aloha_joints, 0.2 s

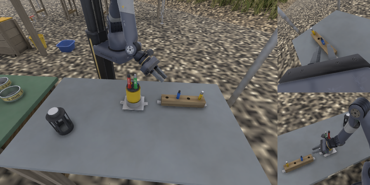R joints 32 45 113 -49 -41 19, 535 -166 153, 85 6 -53, 7 -100 0, 25. Torso joints 499. Base. Camera 768 -693 582, -44 58 -69, 80 59 -1
[0.558, 0.783, 1.967, -0.850, -0.720, 0.340, 0.22, 0.499, 0.000, 0.000, 0.000]

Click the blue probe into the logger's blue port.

[0.457, 0.906, 1.873, -0.664, -0.707, 0.256, 0.22, 0.499, 0.000, 0.000, 0.000]
